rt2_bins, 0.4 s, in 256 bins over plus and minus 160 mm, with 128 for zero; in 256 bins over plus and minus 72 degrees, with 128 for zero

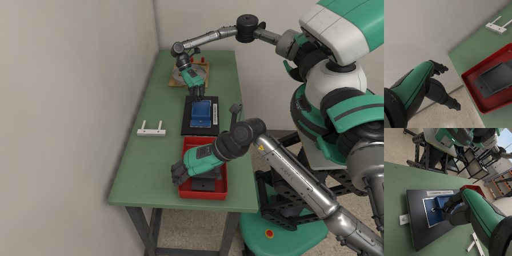R 491 -193 74, -1 8 -100, -73 68 7, 0, tips 15 38 124, 24 54 125, 7 53 125, -10 43 56, -22 41 51. L 464 279 169, 0 0 -100, -100 1 0, 96, tips 15 10 124, 21 -102 125, 4 -104 125, -12 -104 121, -28 -102 104. Base. Camera 448 622 695, 6 -70 -71, -100 -7 -2

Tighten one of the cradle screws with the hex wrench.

0 134 113 128 127 131 57 255 128 128 128 128 128 128 128 128 128 128 128 128 128 128 128 128 128 128 128 128 128 0 128 128 128 128 128 128 128 128 128 128 128 128 128 128 128 128 128 128
